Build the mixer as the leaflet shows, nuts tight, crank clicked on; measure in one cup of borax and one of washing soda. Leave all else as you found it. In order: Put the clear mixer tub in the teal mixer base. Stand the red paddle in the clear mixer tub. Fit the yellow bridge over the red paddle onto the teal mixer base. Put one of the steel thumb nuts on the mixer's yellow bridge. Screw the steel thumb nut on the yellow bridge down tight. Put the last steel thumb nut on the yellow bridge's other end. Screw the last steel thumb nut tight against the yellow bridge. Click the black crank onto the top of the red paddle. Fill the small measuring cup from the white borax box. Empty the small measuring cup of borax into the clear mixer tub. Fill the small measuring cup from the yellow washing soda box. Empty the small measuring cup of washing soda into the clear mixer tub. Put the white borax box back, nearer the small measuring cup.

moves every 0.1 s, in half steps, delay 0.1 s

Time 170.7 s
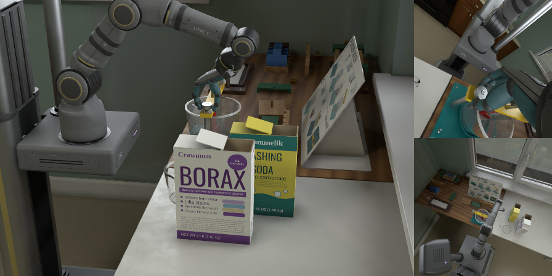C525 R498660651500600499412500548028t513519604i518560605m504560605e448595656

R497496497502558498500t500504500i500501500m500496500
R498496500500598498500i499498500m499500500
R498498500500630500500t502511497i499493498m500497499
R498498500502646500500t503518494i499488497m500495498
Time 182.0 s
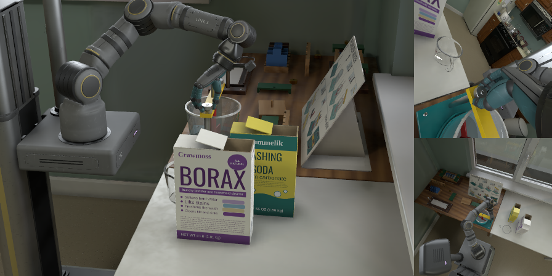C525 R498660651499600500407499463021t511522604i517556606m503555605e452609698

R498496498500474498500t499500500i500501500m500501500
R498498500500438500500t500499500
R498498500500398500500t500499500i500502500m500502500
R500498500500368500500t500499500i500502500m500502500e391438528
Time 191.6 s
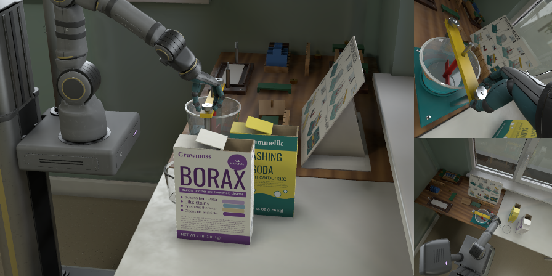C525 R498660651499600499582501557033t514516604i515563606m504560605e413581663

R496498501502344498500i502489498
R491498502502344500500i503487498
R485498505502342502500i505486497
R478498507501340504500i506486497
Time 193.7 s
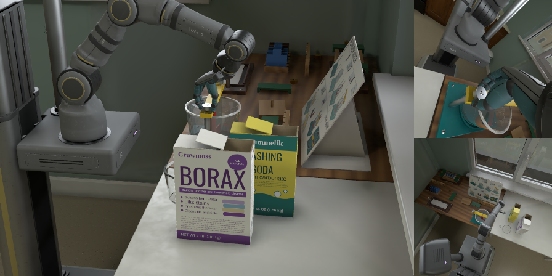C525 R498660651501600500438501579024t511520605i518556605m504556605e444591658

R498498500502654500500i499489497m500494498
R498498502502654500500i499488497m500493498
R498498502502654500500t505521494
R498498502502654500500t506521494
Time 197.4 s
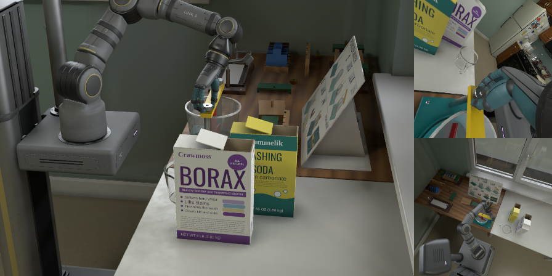C525 R498660651500600500447500415028t513518605i517559605m503558605e437598701

R502500500500346500500t499498500
R502502502500346500500i500499500m500502500
R502504502500346500500t499500500i500499500
R499506504500346502500t500501500i501500500
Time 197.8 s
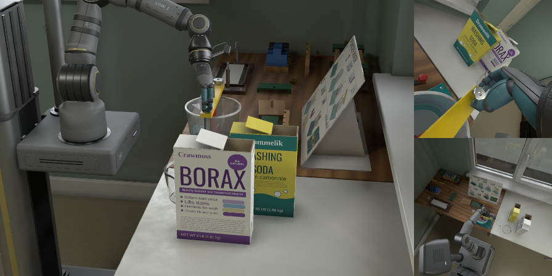C525 R498659651500600500526500403031t513517605i517560605m503560605e416586691

R499508504500348502500
R499504504500360500500
R500502500498372498500
R500500498498382498500
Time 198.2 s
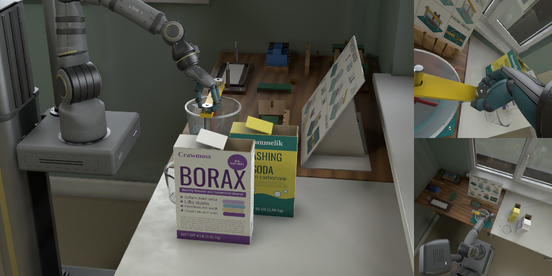C525 R498660652499600501586501449031t513518605i518561605m503561605e404583679

R501500496498384498500
R501500496498386498500
R501500496500378500500
R500498498500366498500i499499500
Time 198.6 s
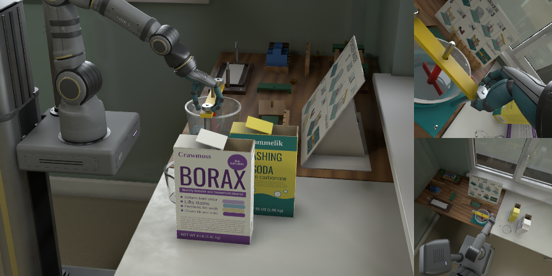C525 R497660652499600500600501508031t513518605i518561605m503561605e403581666

R501498496500356498500
R502498498501348496500
R500498498501346496500i501495500
R496498501502344498500i502492499
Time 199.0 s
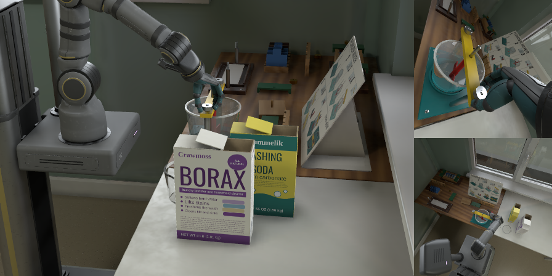C525 R498660651500600499574501567034t513518605i515567606m503561605e414581662

R491500502502342500500t501510498i504492499m500497499
R485500505502342502500t502524493i505483497m501492498
R478500505501340504500t504537483i506473492m501487496
R466500505501338506500t504532482i506471490m501487495
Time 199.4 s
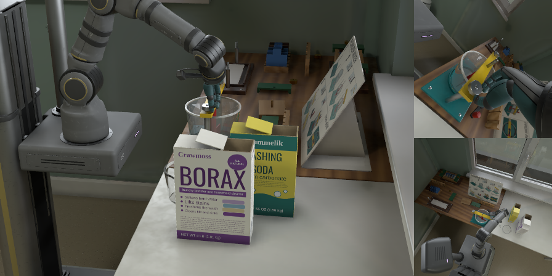C525 R502660650503600499504501600016t513532602i511564605m503556604e434586660

R502492500499526494500t505482504i504503501m500507502 B500500500
Rt509472508i503507503
Rt510465508i502509503
Rt513473503i500504501
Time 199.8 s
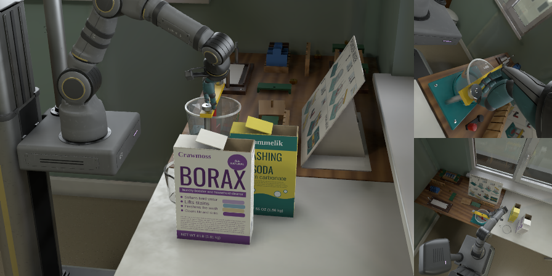C525 R501660651505600499498501600030t511517605i519560606m503559605e437587659

Rt505494500
R497500497500508502500t499512500i499494500m500496500
R486502497503512507500t496511500
R478504497504530511500t497508499i500494499m500495500
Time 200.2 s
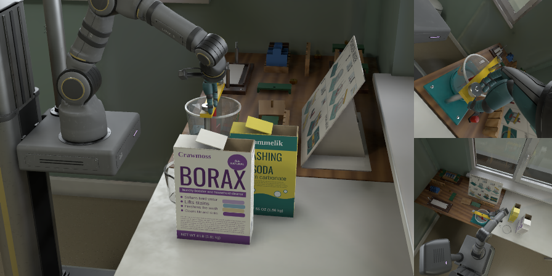C525 R501660651504600499504501600028t514517605i518558606m503558605e435587659

R482504498504566509500t499507499i500498499m500495500
R488502499501600504500m500495500
R494500499500626502500t500499500i500499500m500495500
R498500500500636500500t501503499i500496499m500499499
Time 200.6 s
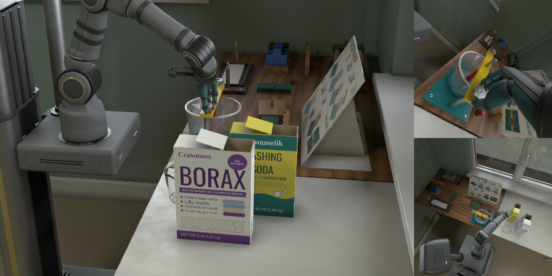C525 R498660651500600499545501589023t512520605i518558605m503554606e426583660

R498500500502640500500t503517495i499488497m501495497
R500500498502638500500t504530489i499481494m501490496
R500500500500632498500t505534486i499479492m501488495
R502500500500626498500m500487495
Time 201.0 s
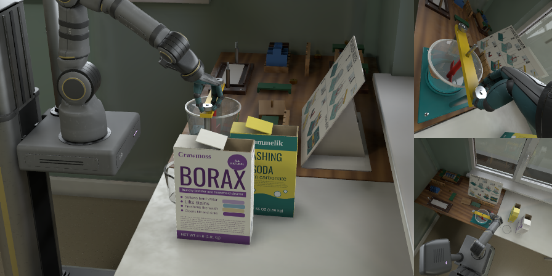C525 R498660651498600500593501537020t511522604i518555605m504554605e409581663

R502500500498614498500
R502500500498602498500t507532486
R504500501498592498500i498479491
R504500501498588498500
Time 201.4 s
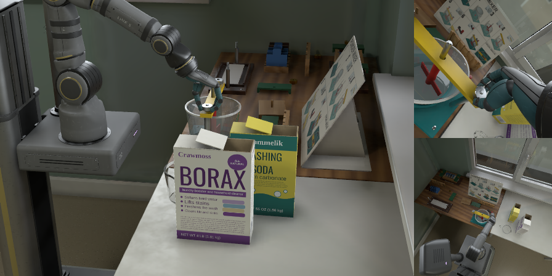C525 R498660651499600500599501486020t511522604i519555605m502553605e403581668

R504498501500588498500
R504498501500588498500
R504500501500588500500t508533485e532504540
R504500499498588500500
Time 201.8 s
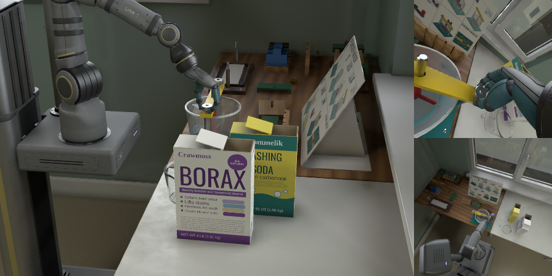C525 R498660651500600501582501443019t510522604i520555605m502553605e404582676

R504500499498588500500
R504500499498588500500
R504500499500588500500t509533485
R506500499500588498500
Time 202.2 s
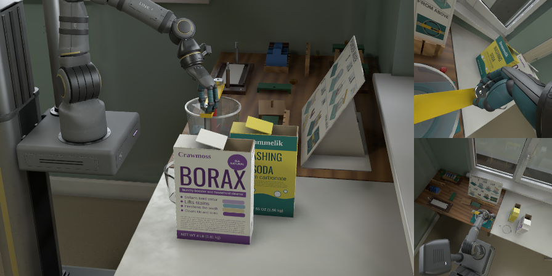C525 R498660651499600500543501410019t510522604i520555605m502553605e413582675

R506498499498588498500
R507498497498588498500
R507498497498588498500t510533485
R507500497498588500500
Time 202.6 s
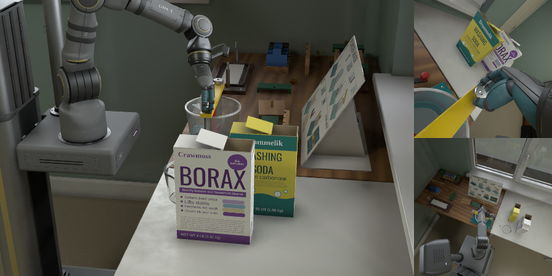C525 R498660651500600501498501400019t511522604i520555605m502553605e426584655

R507500497498588500500
R507500497498588500500
R507500497500588500500
R507500495500588500500e556530498
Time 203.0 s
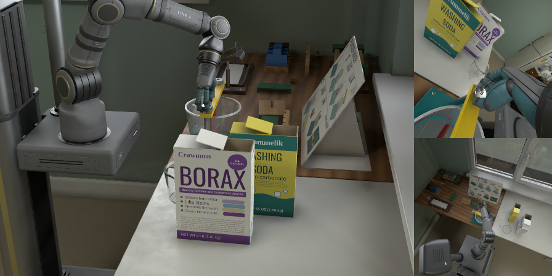C525 R498660651500600500453500411019t511522604i520555605m502553605e438590649

R505500495500588500500e546522515
R505500495498588500500e539516525
R505500495498588500500t511533484i497479491m502488494e535514528
R505498495498586500500e531514528
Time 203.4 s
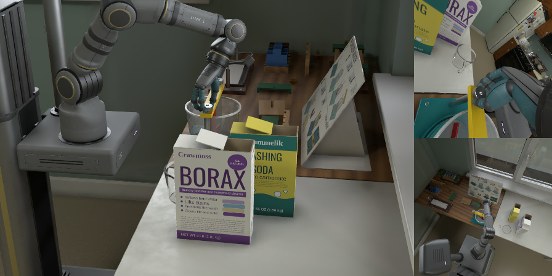C525 R498660651500600500419500441019t510522604i520554605m503554605e444593652

R505498495498566500500
hold
Rt515533485i495478491m499485494
hold
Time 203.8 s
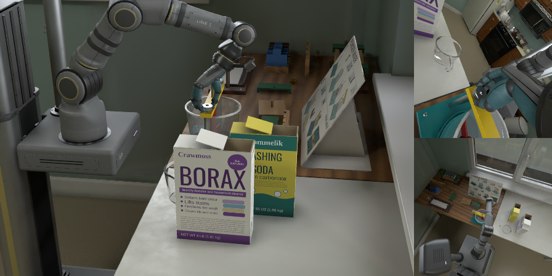C525 R498660651499600500406499465019t508523604i522554605m505555605e447594654

hold
R503498495500502498500t517533484
hold
hold
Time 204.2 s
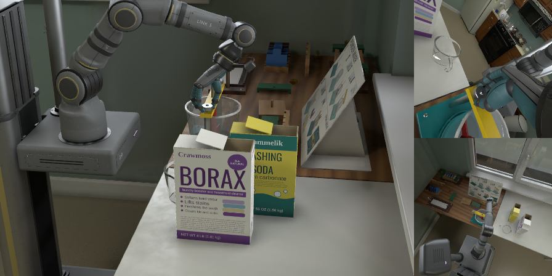C525 R498660651500600500406500466020t509523604i520555605m502555605e447594654

R500500498500500500500
hold
Rt517534484
hold
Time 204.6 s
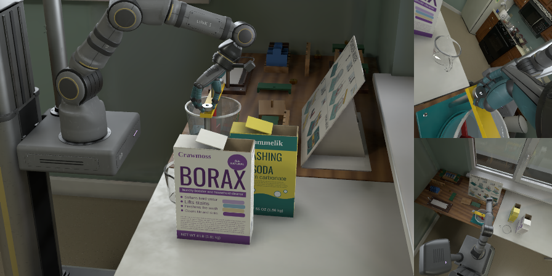C525 R498660651499600500406499465020t510522604i520555605m502554605e447594654

R500500498500500500500
hold
Rt516534483i496477489
hold
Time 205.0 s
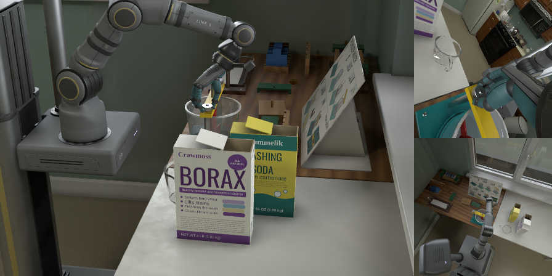C525 R498660652499600500407499464018t513522604i522555605m502551605e447594654

Ri495475489m502490495
Ri493474487m502493496
hold
Rt510525490i497481493m501495498
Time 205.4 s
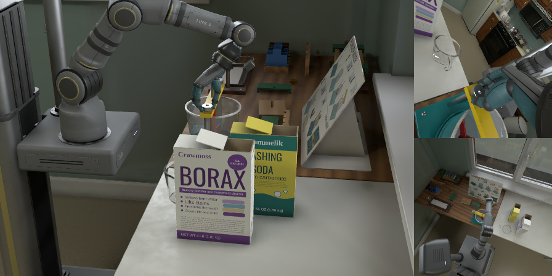C525 R497660652499600500407499464018t515522604i518557605m503549604e447594654

Rt503508498i501494498m500499499
Rt499500500i504500500m499501500
Rt499499500i504500500m499502500
Rt500498500i502500500m500502500
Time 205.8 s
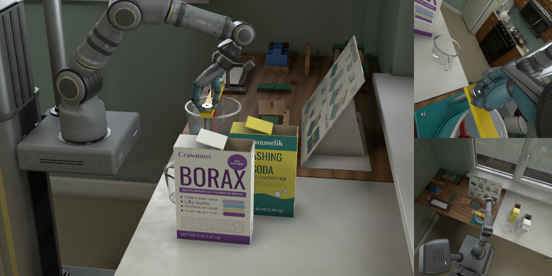C525 R498660652499600500406499465021t514521604i520558605m503550604e447594654

Rt501498500i501501500m500503500
Rt501495500i501506500m500509501
Rt500491500i499511500m500515501
Rt499494500i497511499m501515500
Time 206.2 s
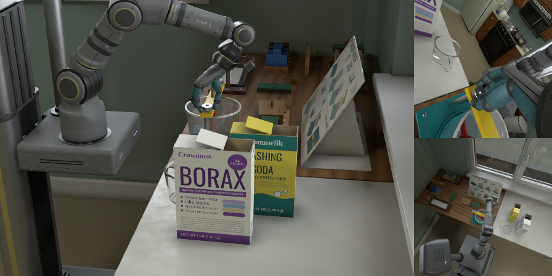C525 R498660651499600500406499465030t514517604i521561605m502557605e447594654

Rt499497500m501507500
Rt499500500i498499500m501501500
Ri499496501
R500494498500502500500
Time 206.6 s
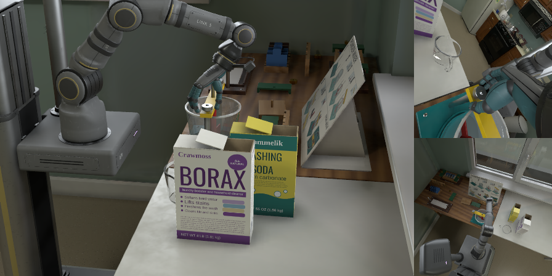C525 R498660651499600500406499465042t513512604i518568605m503567605e447594654

R501470496500504498500i500498500e493494511
R503450495e491490521
R503448497e490488524
R502462498e494492519
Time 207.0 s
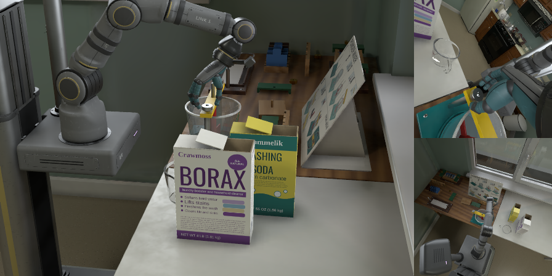C525 R498655651500600500406500467041t513512604i518566605m503566605e446593656

R500480498
hold
R500496498
hold
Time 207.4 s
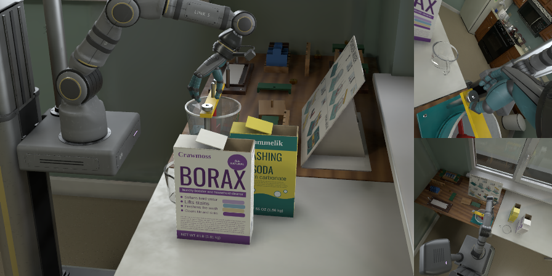C525 R498652650500600500406500467041t513512604i518566605m503566605e445592658

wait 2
R500494500
R500480500e500482500
R500460500e500464500
R500444498e500448502
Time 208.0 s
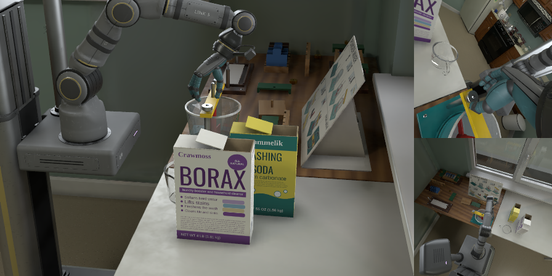C525 R498651651500600500406500467041t513512604i518566605m503566605e445591658

R500436498e500442502
R500438498e500442502
R500448498e500444498
Re502458498
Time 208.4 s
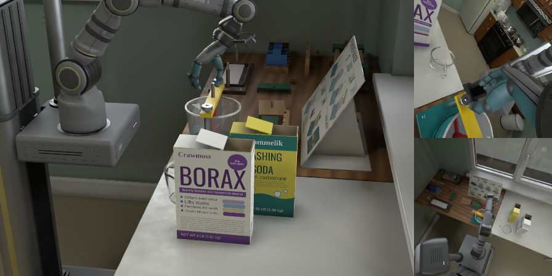C525 R498642650500600500406500467041t513512604i518566605m503566605e445582658

hold
hold
R500498500
hold
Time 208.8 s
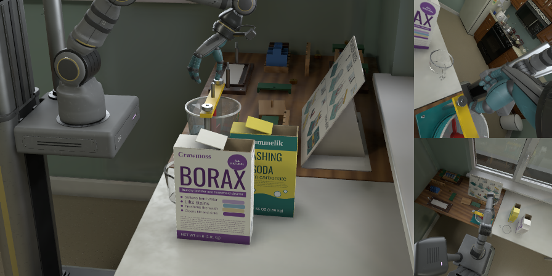C525 R498639650500600500406500467041t513512604i518566605m503566605e445579658

hold
B500503500
B500511500
B500523500
B501536500
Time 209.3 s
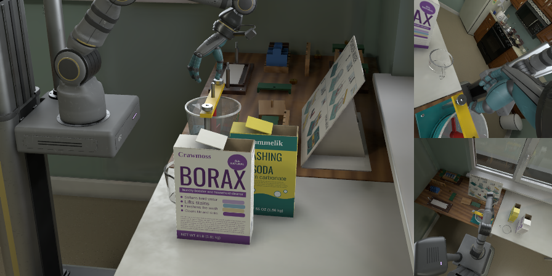C525 R499639652500600500406500467041t513512604i518566605m503566605e446579659

B501548500
B501557500
B501564500
B502569499
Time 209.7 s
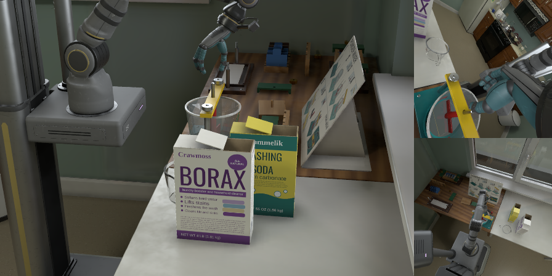C525 R503639675500600500406500467041t513512604i518566605m503566605e450579683

B502572499
B502571500
B501568500
B501563500
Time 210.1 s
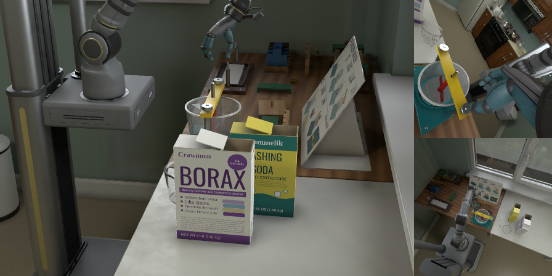C525 R508639703500600500406500467041t513512604i518566605m503566605e455579710

B501556499
B501546500
B501534500
B500521500
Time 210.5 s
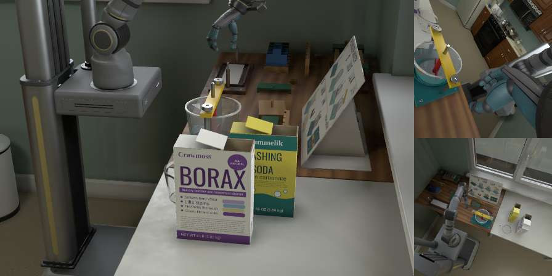C525 R511639721500600500406500467041t513512604i518566605m503566605e458579726

B502509500
B511502500
B527501500
B542502500
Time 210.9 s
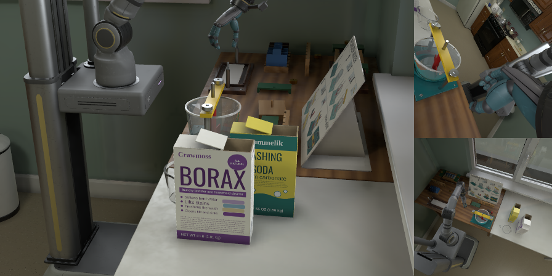C525 R513638723501600500406501467041t513512604i518566605m503566605e460579731

B551503500
B550502500
B541502500
B524501500
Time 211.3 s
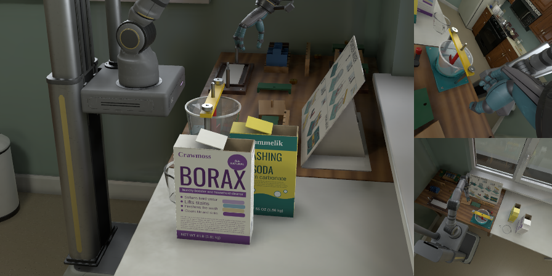C525 R536639721500600500406500467041t513512604i518566605m503566605e482579729

hold
hold
hold
hold
